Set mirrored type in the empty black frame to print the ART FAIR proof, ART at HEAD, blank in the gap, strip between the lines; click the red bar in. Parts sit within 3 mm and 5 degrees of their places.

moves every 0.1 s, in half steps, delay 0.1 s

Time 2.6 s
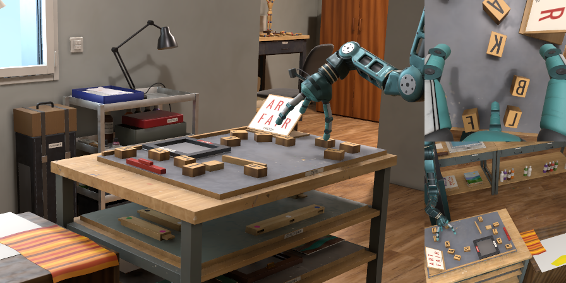C513 R568603771473591530588511547148t500416653i573542653m427542653e633563707

hold
R497484488507498497500t500506500i495497500m505497500
R490460469519492494500t500512500i490494500m510494500
R486448454529488491500t500511500i490494500m510494500
R486452449531488490500t500509500i491495500m509495500
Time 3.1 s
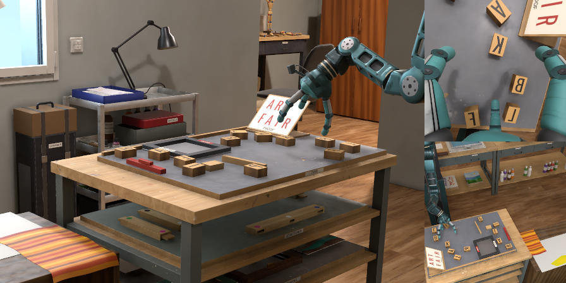C513 R567597767474589537586504551134t500425653i565538653m435538653e634564704

R486460449531488490500t500506500i491495500m509495500
R485464452531488490500t500505500i491495500m509495500
R486464454533488490500t500505500i491495500m509495500
R486464454533488490500t500507500i491495500m509495500
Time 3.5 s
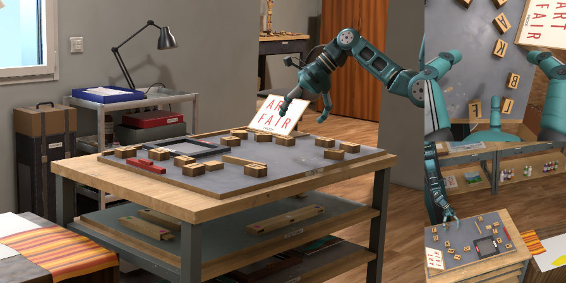C513 R564589757476581554581486557111t500433653i554531653m446531653e637565696

R486462451531488490500t500508500i490494500m510494500
R484460450531488490500t500508500i490494500m510494500
R487462457526490490500t500508500i490494500m510494500
R491466471519492494500t500508500i490494500m510494500
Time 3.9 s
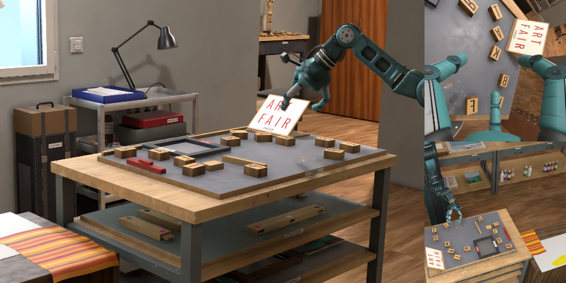C513 R561580748476568569574467558087t500443653i543525653m457525653e640566692

R495478485509496496500t500508500i495497500m505497500
R498490495504498498500t500509500i495497500m505497500
Rt500512500
Rt500506499i490494498m510494498
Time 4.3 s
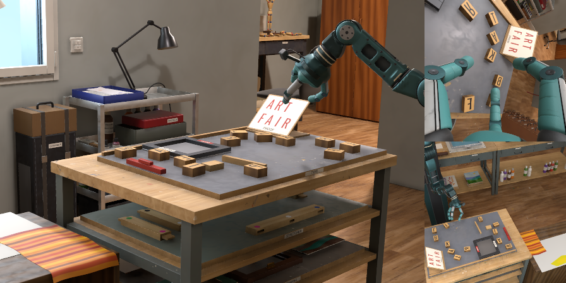C513 R560576745476564573572461558068t500454653i535520653m465520653e639566692

Rt500501499i499499499m501499499
Rt500502499i499499499m501499499 B500500502
Rt500503500i503502500m497502500 B500500507
Ri502501501m498501501 B500500515
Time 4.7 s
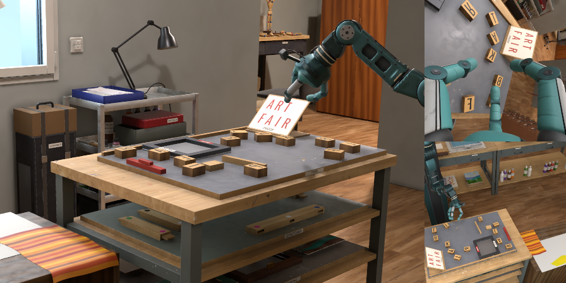C513 R560576745476564573572461558059t500459652i531518652m469518652e639566692

B500500523
B500500530
B500500538
R499500498 B500500545
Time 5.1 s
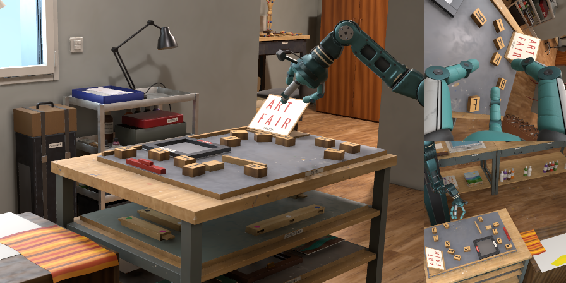C513 R555576738471564571568462563060t500461652i533519653m467519653e639566690

B500500551
B500500556
B500500562
B500500568
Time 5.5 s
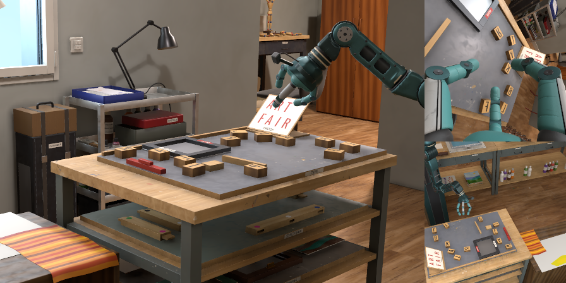C513 R547576721461564566557462572060t500461652i533519653m467519653e637566687

R499500498 B500500573
B500500576
B500500580
B500500584
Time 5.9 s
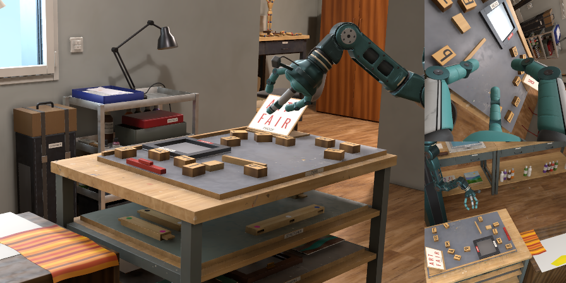C513 R541576697448564556541461583060t500461652i533519653m467519653e635566683

B500500586
B500500588
B500500588
B500500589
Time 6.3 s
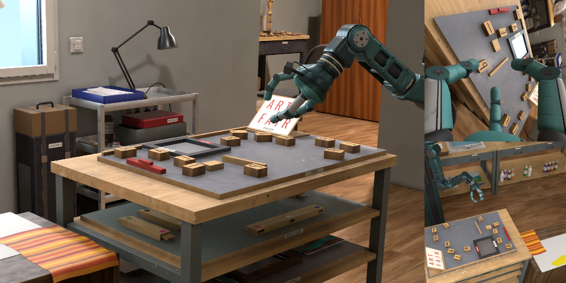C513 R539576667435564541519461590060t500461652i533519653m467519653e635566677

B500500589
B500500589
B500500586
B500500584
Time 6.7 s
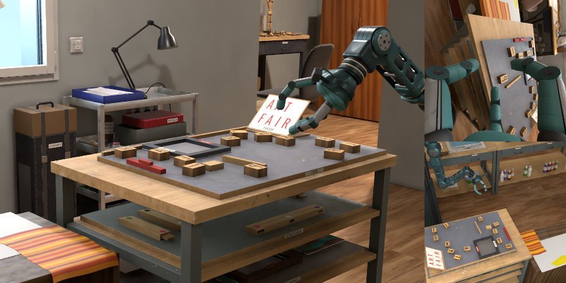C513 R546576637427564524496461592060t500461652i533519653m467519653e636566670

B500500582
B500500578
B500500573
B500500568
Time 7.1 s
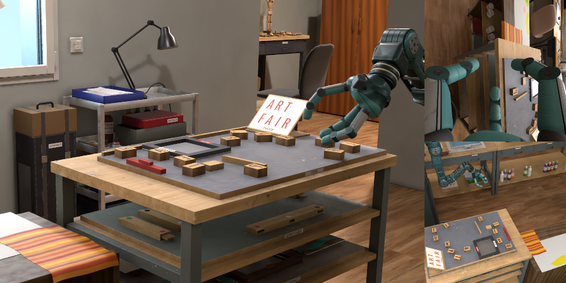C513 R558576612424564506475461589060t500461652i533519653m467519653e638566665

B500500563
B500500558
B500500552
B500500545
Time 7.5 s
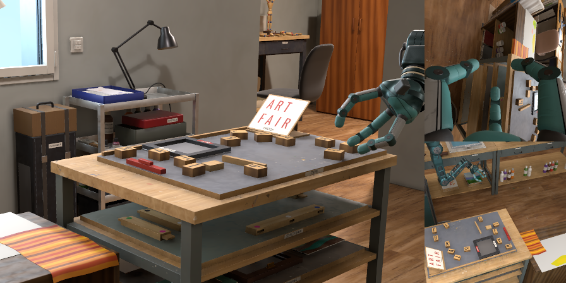C513 R571576595424564493460461583060t500461652i533519653m467519653e640566661

R498500501 B500500539
B500500531
B500500524
B500500516
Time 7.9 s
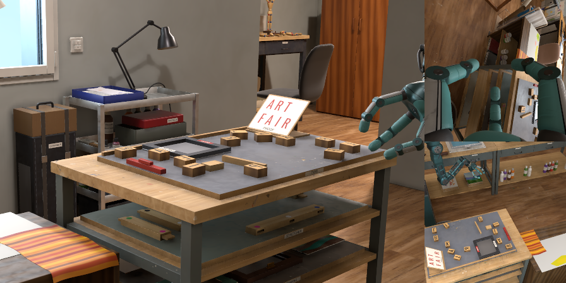C513 R580576586425564485451461578060t500461652i533519653m467519653e642566659

R499498503 B500500509
hold
hold
hold
B503500500
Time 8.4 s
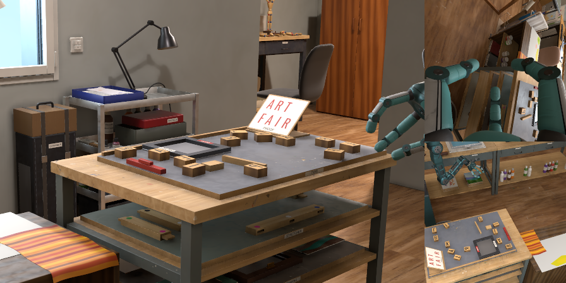C513 R582576585425564483449462577060t500461652i533519653m467519653e643566659

B511500500
B523500500
B535500500
B546500500
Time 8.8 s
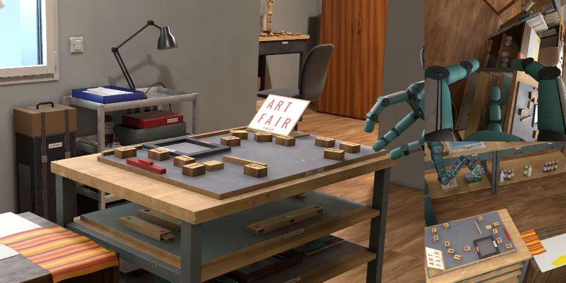C513 R580576583425564483449462577060t500461652i533519653m467519653e640566656

B555500500
B562500500
B566500500
B568500500
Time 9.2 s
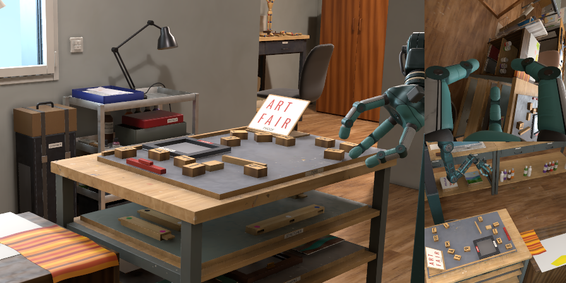C513 R564576567425564483449462577060t500461652i533519653m467519653e625566641

B569500500
B566500500
B560500500
B553500500
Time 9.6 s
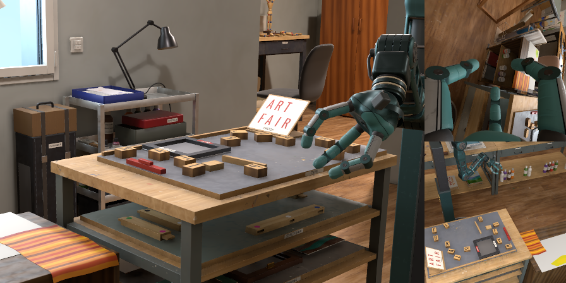C513 R545576546425564483449461577060t500461652i533519653m467519653e605566620

B544500500
B533500500
B521500500
B509500500
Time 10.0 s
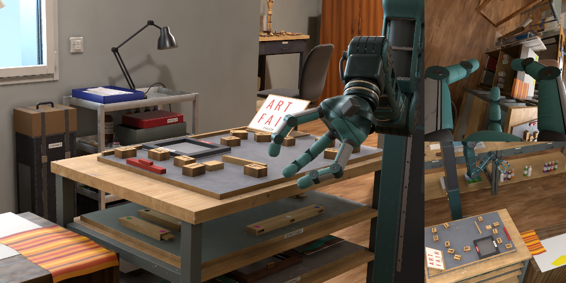C513 R531577532425565483449461577060t500461652i533519653m467519653e592566607

B502500497
B499500491
B499500482
B500500474
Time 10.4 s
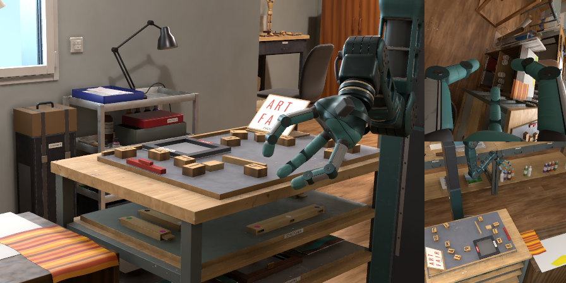C513 R529576532425564484450461577060t500461652i533519653m467519653e590566605

B500500468
B500500461
R498500501 B500500455
B501500448
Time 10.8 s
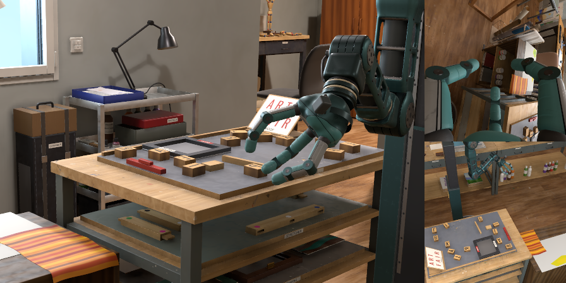C513 R520576540424564491458461582060t500461652i533519653m467519653e588566608

B500500443
R498500501 B500500437
B500500432
B500500428
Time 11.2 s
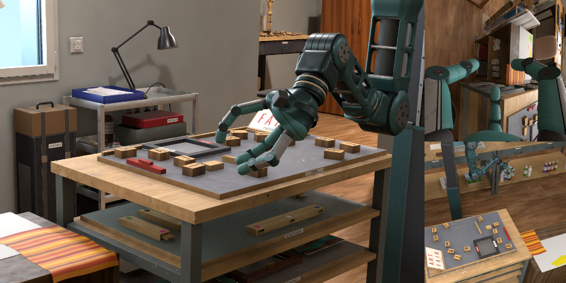C513 R509576554423564502470461587060t500461652i533519653m467519653e586566610

B500500423
B500500420
B500500417
B500500414
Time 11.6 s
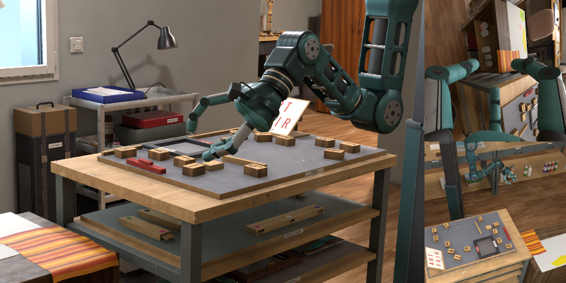C513 R495576580426564521493462592060t500461652i533519653m467519653e583566616

B500500412
R501500502 B500500411
B500500411
B500500411
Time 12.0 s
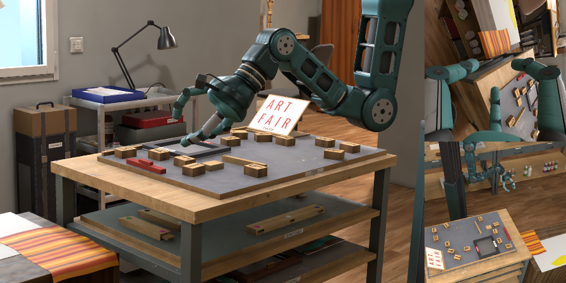C513 R488576606433564537513462591060t500461652i533519653m467519653e582566621

B500500411
B500500412
B500500414
B500500416
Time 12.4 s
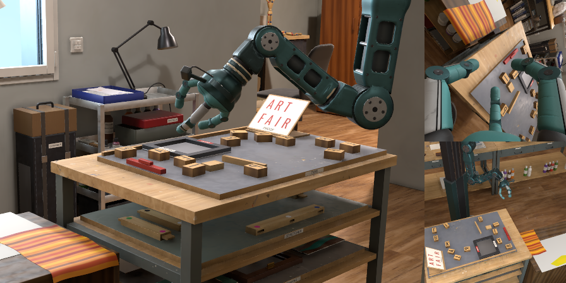C513 R487576636444564552536462585060t500461652i533519653m467519653e582566627

B500500420
B500500424
B500500428
R499500498 B500500432
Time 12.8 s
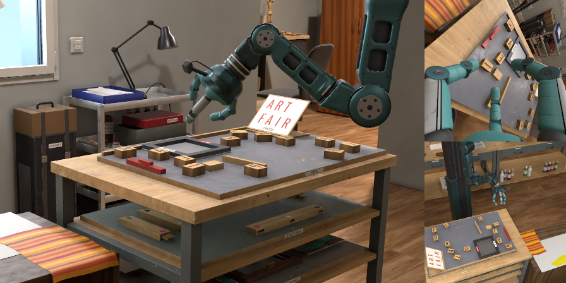C513 R495576667459564565556462573060t500461652i533519653m467519653e584566633

B500500438
B500500443
B500500450
B500500455
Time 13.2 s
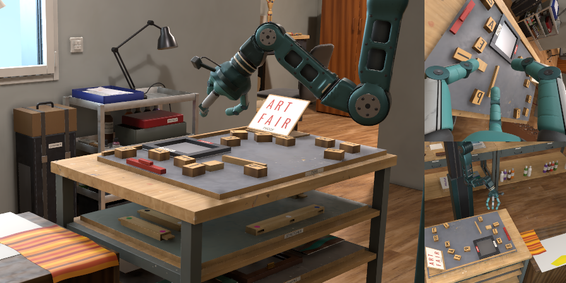C513 R503576683470564571567462563060t500461652i533519653m467519653e586566636

B500500462
B500500469
R499500498 B500500477
B500500484
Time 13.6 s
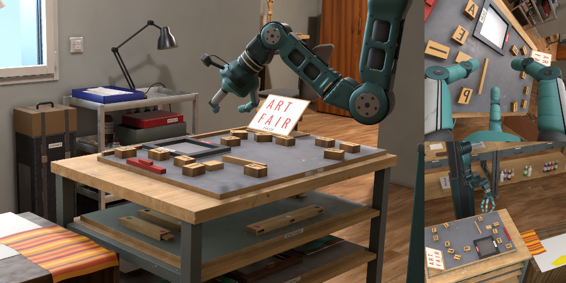C513 R510576695478564573574462555060t500461652i533519653m467519653e587566639

B500500490
hold
hold
hold
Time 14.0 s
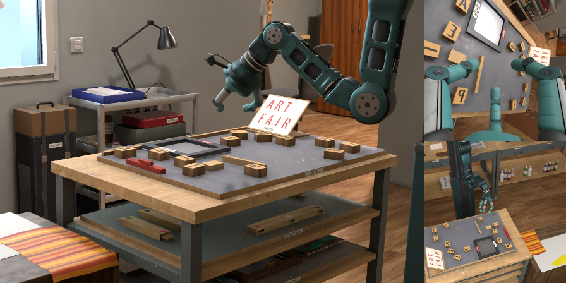C513 R512576698481564574576462553060t500461652i533519653m467519653e588566639

B503500500
B513500500
B523500500
B525500500
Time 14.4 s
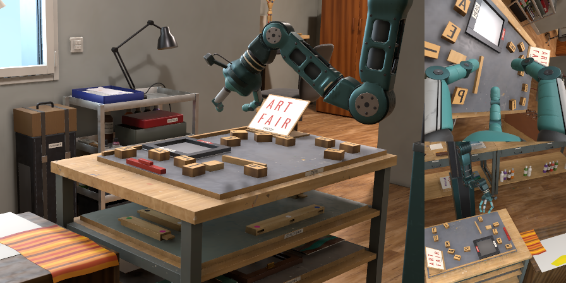C513 R512576699481564574576462553060t500461652i533519653m467519653e587566640

B516500500
hold
hold
hold
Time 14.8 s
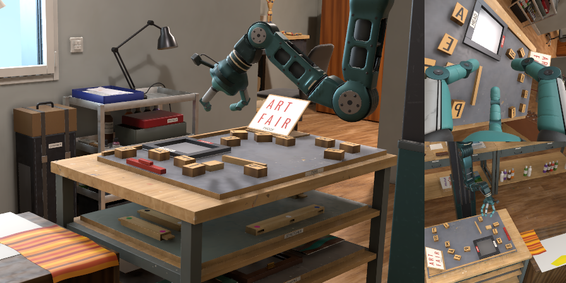C513 R504577706481565574575461553060t500461652i533519653m467519653e581566645

hold
hold
hold
hold
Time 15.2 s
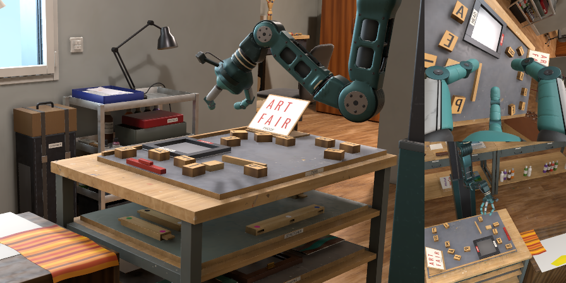C513 R507576703481564574576462553060t500461652i533519653m467519653e582566645

hold
hold
hold
R492534502492488497500t500498501i502501500m498501500
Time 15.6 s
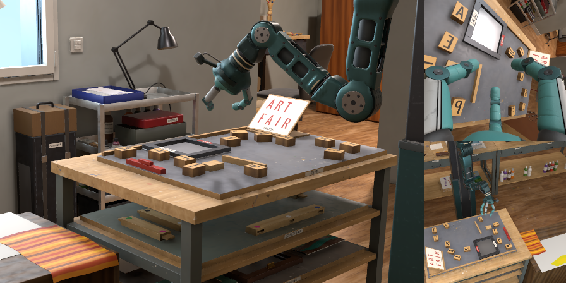C513 R506576704481564574576462553060t500461652i533519653m467519653e582566645

R480566505485476491500
R477572504482470489500t500499500
R477558502480468489500
R478552501478466490500
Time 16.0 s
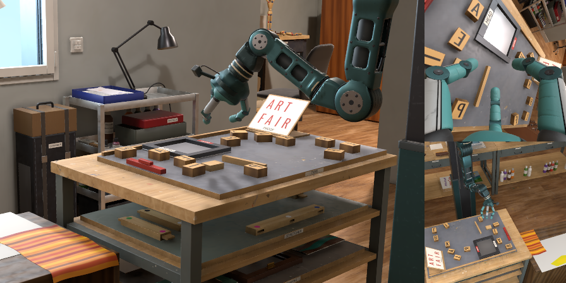C513 R503586704475571566566463565064t500459653i535520653m465520653e581566646

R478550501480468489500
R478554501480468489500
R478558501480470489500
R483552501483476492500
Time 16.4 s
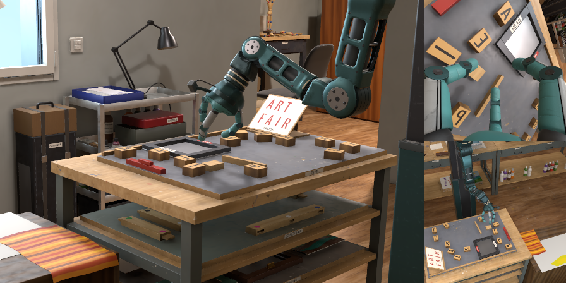C513 R499598703468582548546469583064t500460652i535520653m465520653e575565652

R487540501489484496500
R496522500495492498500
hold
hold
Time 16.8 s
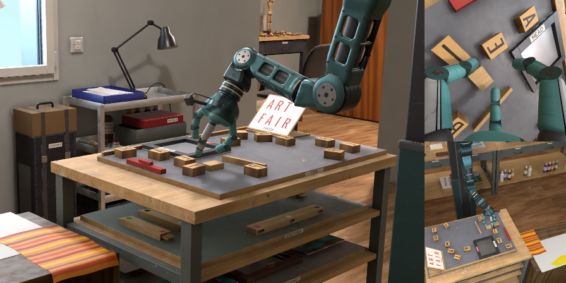C513 R496606703465586536534475591064t500460652i535520653m465520653e571563656

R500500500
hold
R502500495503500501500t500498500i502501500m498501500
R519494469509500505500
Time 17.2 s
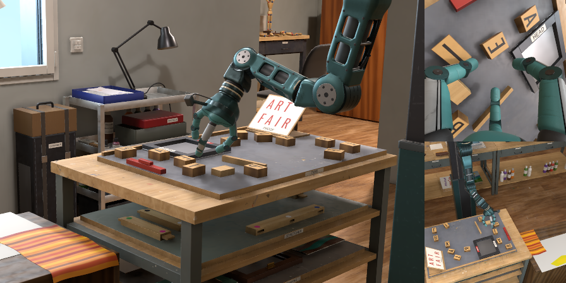C513 R496607703465587536534475591064t500460652i535520653m465520653e571563656

R535490442514500511500t500498500
R535496442512500512500
R526508460509500509500
R511510482
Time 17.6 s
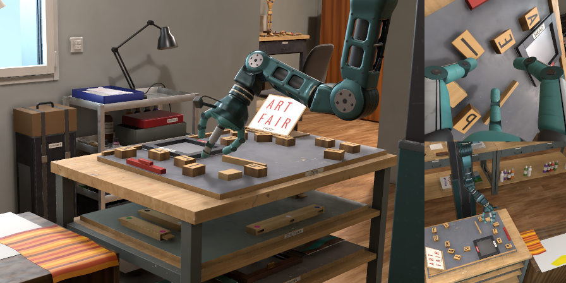C513 R501605695461582542535471589068t500458652i536521653m464521653e581566647

R503506497503500501500
hold
hold
R503482497498516501500t500503500i497498500m503498500
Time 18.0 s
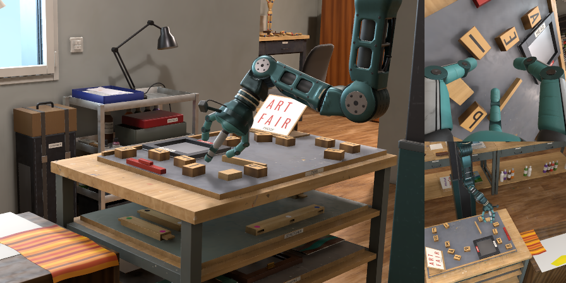C513 R502607693459580544536469588068t500458652i537521653m463521653e585566644

R506466493498530501500t500505500i495497500m505497500
R507462492500538500500t500505500
R508470494500538500500t500505500i496497500m504498500
R506474495500540500500t500505499i494496498m506496498
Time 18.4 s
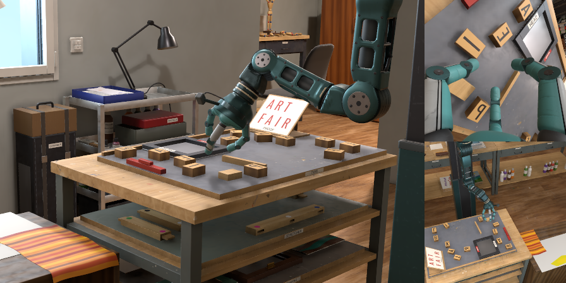C513 R503601692467580550550470581059t500462652i533519653m467519653e585566643

R506478495500538500500t500514496i482489493m518489493
R506478495500538500500t500501500i500500501m501500500
R508478494500538500500i505503502m495503502
R508480494500540500500
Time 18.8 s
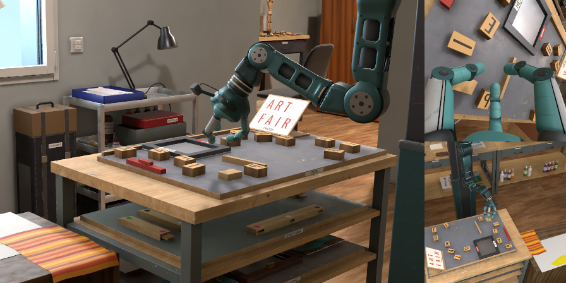C513 R506596691484580558573470562040t500470651i524514651m477514650e585566643

R508482494500540500500
R506480495500538500500
R506480495500538500500
R506480495500540500500
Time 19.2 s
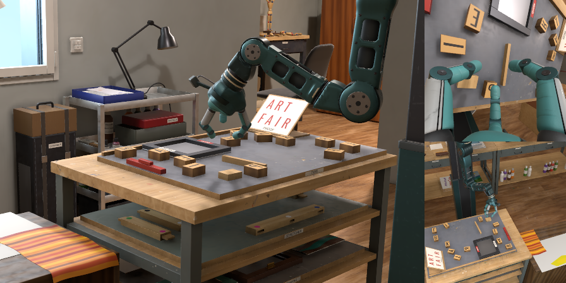C513 R508592690498580560586470542052t500466652i530517652m470517652e582566644

R506482495500540500500
R507482497500538500500
R507480497500538500500
R507480497500538500500
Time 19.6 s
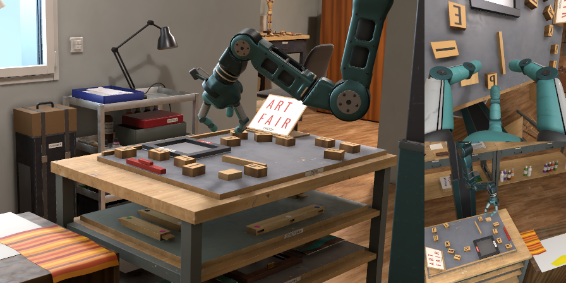C513 R510588689517580558594470514052t500466652i530517652m470517652e574565646

R506480495500538500500
R507478497500538500500
R507476497500538500500
R507474497500540500500
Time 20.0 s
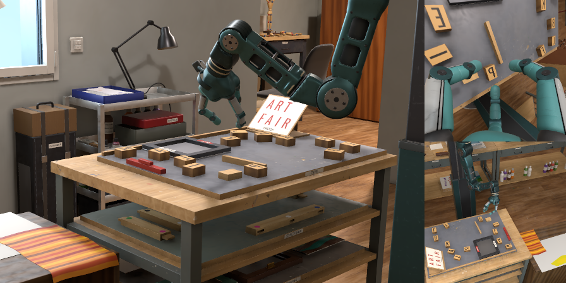C513 R512583688532580551595471487052t500466652i530517652m470517652e566563646

R507472497500538500500
R505474498500530500500
R504480498499520498500
R503488501
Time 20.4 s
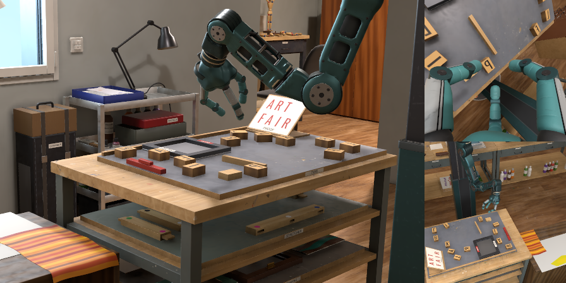C513 R513579687542580542590471467052t500466652i530517652m470517652e560562647

hold
hold
hold
R500504500
R500514500e502514499
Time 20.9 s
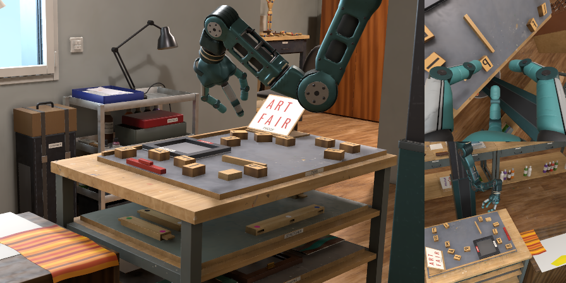C513 R514577687544580540588470463052t500466652i530517652m470517652e558561648

R500528500e500530500
R502542499e502542499
R500552500e505544498
R500550500e504544498
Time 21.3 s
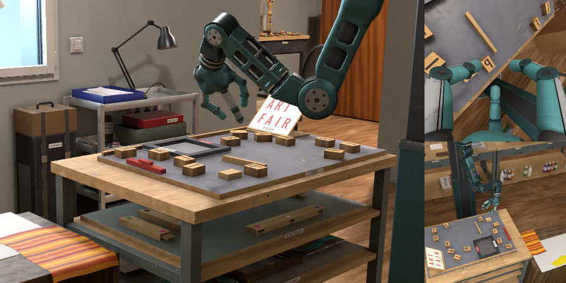C513 R514583687544580540588470463052t500466652i530517652m470517652e559566648

R500548500e502544499
R500542500e500544500
R500542500e500544500
R500542500e500544500
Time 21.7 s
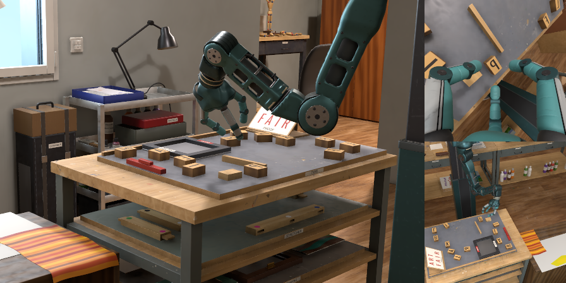C513 R514593687544580540588470463052t500466652i530517652m470517652e559575648

R500544500e500544500
R500544500e500544500
R500544500e500544500
R500538500e497544499
